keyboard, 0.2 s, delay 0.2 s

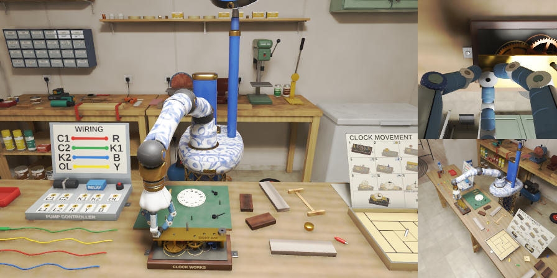R -155 552 638, 0 100 0, 85 0 -52, 20, tips 0 -17 146, 17 7 146, -15 10 146. Base. Camera 651, 0 38 93, 100 0 0

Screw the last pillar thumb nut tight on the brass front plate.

> f1 s1 e23 x15
